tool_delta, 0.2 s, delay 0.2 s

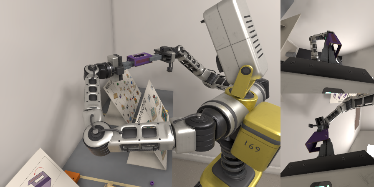R 57 265 797, -77 0 -64, 64 -1 -77, 1. L -30 281 765, 77 0 63, 0 -100 1, 1. Base. Camera 710, 1 50 86, 100 -3 0

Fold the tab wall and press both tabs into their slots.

R505500500500501500501 L500501500499500500499 B500500500
